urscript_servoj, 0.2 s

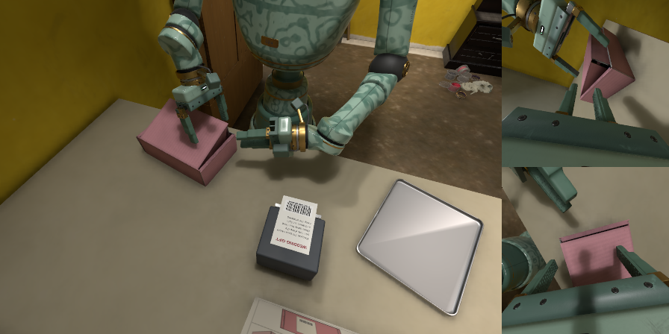R joints 38 5 -44 93 72 -117 0, 462 5 108, 13 27 -95, 99 -3 13, 110. L joints 5 18 -9 93 113 -64 -143, 455 108 108, 43 -89 -17, -27 5 -96, 30. Torso joints 372. Base. Camera 775 358 546, -48 -35 -81, -55 84 -3
servoj([0.6700, 0.0918, -0.7704, 1.6238, 1.2510, -2.0495, -0.0002]) # right
rq_move(0) # right
servoj([0.0827, 0.3058, -0.1571, 1.6274, 1.9732, -1.1246, -2.4994]) # left
rq_move(185) # left
set_torso([0.372])
set_base([0.000, 0.000, 0.0000])

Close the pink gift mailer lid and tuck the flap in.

servoj([0.6597, 0.2039, -0.7343, 1.7823, 1.5719, -2.2817, 0.1892]) # right
servoj([0.0679, 0.3481, -0.1442, 1.6894, 1.9856, -1.1261, -2.4488]) # left
set_base([0.000, 0.000, 0.0003])
